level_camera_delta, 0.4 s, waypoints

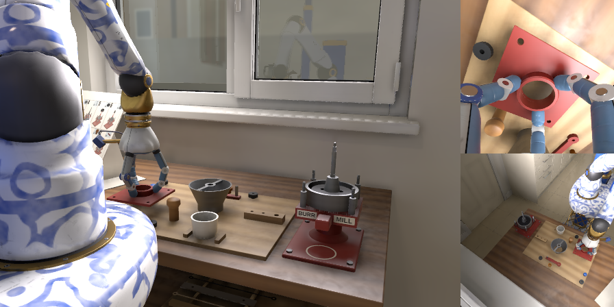R -211 288 866, 0 100 0, 38 0 93, 47, tips 0 -31 146, 27 16 146, -27 17 146. Camera 352, 0 23 97, 100 0 0

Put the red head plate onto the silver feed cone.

R550419483500500500485t500526488i468481482m531478481
